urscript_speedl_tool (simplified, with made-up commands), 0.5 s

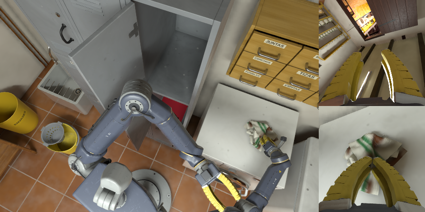R 672 1345 343, 7 68 73, 82 38 -44, 0. L 252 845 -31, 55 -12 -83, 73 -41 54, 51. Camera 2229, -1 92 39, 100 1 0

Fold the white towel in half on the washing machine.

right: speedl(in_tool([0.000, 0.000, 0.000, 0.00, 0.00, 0.00]), a=5)
right: rq_move(254)
left: speedl(in_tool([0.000, 0.000, 0.000, 0.00, 0.00, 0.00]), a=5)
left: rq_move(139)
